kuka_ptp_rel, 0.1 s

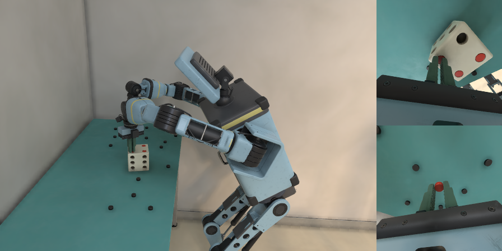R joints 117 63 -78 92 -91 100 -95, 526 -418 110, 1 0 -100, 84 55 1, 19. L joints 140 -6 -111 66 -61 79 5, 529 -75 114, 0 1 -100, -87 -50 -1, 7. Torso joints 382. Base. Camera 477 1219 786, -15 -91 -39, -99 14 5

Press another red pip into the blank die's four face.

R: PTP_REL {A1 0.10, A2 -2.10, A3 0.44, A4 1.28, A5 0.37, A6 0.53, A7 3.42}
R: GRIP(9.9)
L: PTP_REL {A1 0.39, A2 1.78, A3 0.27, A4 -0.40, A5 0.13, A6 1.18, A7 -1.93}
L: GRIP(36.2)
